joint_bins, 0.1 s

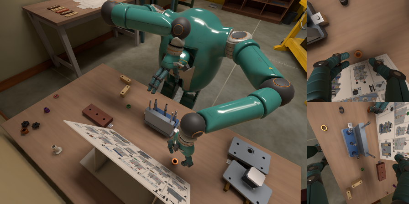R joints 113 31 -70 108 -88 93 -69, 376 57 233, 26 2 -96, 95 -18 26, 126, tips 0 -90 136, 12 89 137, -12 88 137. L joints 90 58 -80 80 -85 81 107, 549 248 80, 0 0 -100, 40 92 0, 46, tips 0 35 146, 12 -28 146, -12 -28 146. Torso joints 474. Base. Camera 821 271 682, -56 -34 -75, -57 82 6

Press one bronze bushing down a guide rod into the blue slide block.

128 134 131 132 133 130 151 255 128 128 128 128 128 128 128 129 128 127 126 127 125 127 126 131 74 128 127 128 128 128 128 128 128 128 128 128 128 128
